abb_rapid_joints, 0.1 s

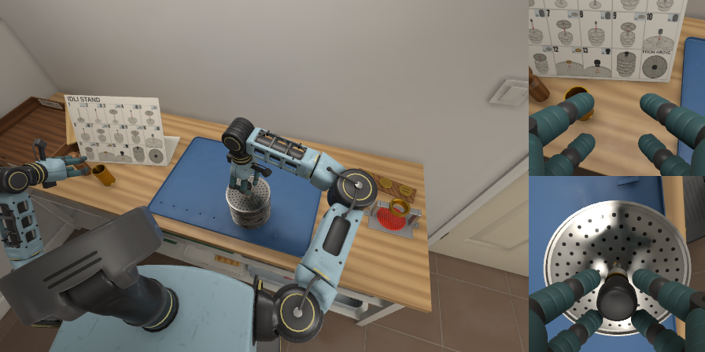R joints 101 33 -86 101 101 -98 -85, 448 -92 223, 0 0 -100, -90 44 0, 23, tips 19 -20 131, 19 19 131, -19 19 131, -19 -20 131. L joints 8 48 37 120 57 -93 91, 481 470 271, 76 0 -64, 0 -100 0, 34, tips 19 25 131, 19 -25 131, -19 -26 131, -19 26 131. Torso joints 679. Base. Camera -13 -201 892, 60 6 -80, 6 -100 -4
T_ROB_R: MoveAbsJ [101.2,33.3,-86.1,100.8,101.0,-97.8,-85.3], vmax, fine, tool0;
T_ROB_R: g_MoveTo 23.0;
T_ROB_R: Set_thumb [18.8,-19.7,130.9];
T_ROB_R: Set_index [18.6,19.5,131.1];
T_ROB_R: Set_middle [-18.6,19.5,130.9];
T_ROB_R: Set_ring [-18.6,-19.6,131.2];
T_ROB_L: MoveAbsJ [7.7,47.6,36.6,119.7,57.2,-93.5,90.7], vmax, fine, tool0;
T_ROB_L: g_MoveTo 33.8;
T_ROB_L: Set_thumb [18.6,25.0,131.0];
T_ROB_L: Set_index [18.6,-25.0,131.4];
T_ROB_L: Set_middle [-18.6,-25.7,131.0];
T_ROB_L: Set_ring [-18.6,25.9,130.8];
Set_torso [678.6];
Set_base [0.0,0.0,0.0];

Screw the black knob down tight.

T_ROB_R: MoveAbsJ [100.0,33.1,-84.7,100.5,100.3,-98.9,-120.8], vmax, fine, tool0;
T_ROB_R: g_MoveTo 23.4;
T_ROB_R: Set_index [18.6,19.6,131.2];
T_ROB_R: Set_middle [-18.6,19.5,130.8];
T_ROB_R: Set_ring [-18.6,-19.5,131.3];
T_ROB_L: MoveAbsJ [7.7,47.6,36.6,119.7,57.1,-93.4,90.7], vmax, fine, tool0;
T_ROB_L: g_MoveTo 34.1;
T_ROB_L: Set_thumb [18.6,25.5,131.0];
T_ROB_L: Set_index [18.6,-25.0,131.3];
T_ROB_L: Set_middle [-18.6,-26.1,131.3];
T_ROB_L: Set_ring [-18.6,26.5,130.8];
Set_base [0.0,-0.2,0.0];
